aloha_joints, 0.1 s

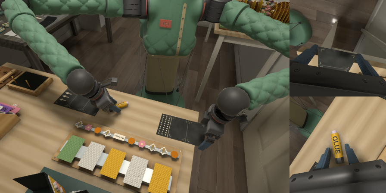R joints 114 62 -123 116 -55 66 -79, 635 -273 21, -24 44 -87, 88 47 0, 40. L joints 88 39 -89 105 93 -83 -41, 751 86 8, -5 -14 -99, 96 -29 -1, 110. Torso joints 542. Camera 1097 -152 585, -68 0 -73, -2 100 3
[1.530, 0.684, -1.558, 1.832, 1.629, -1.457, -0.718, 1.00, 1.984, 1.088, -2.145, 2.019, -0.959, 1.154, -1.381, 0.37, 0.542]

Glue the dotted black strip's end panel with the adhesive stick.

[1.530, 0.684, -1.559, 1.832, 1.627, -1.455, -0.719, 1.00, 1.978, 1.088, -2.147, 2.019, -0.963, 1.150, -1.383, 0.37, 0.543]
